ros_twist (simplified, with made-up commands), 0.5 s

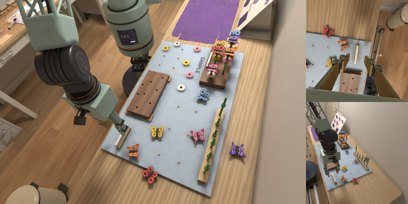R 836 88 947, 0 0 -100, -33 -94 0, 64. Base. Camera 1092 349 1531, -53 -17 -83, -7 99 -15

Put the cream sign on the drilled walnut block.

twist: {linear: {x: 0.004, y: 0.004, z: -0.074}, angular: {x: 0.00, y: 0.00, z: 0.00}}
gripper: {position: 0.022}
cmd_vel: {linear: {x: 0.000, y: 0.000}, angular: {z: 0.000}}
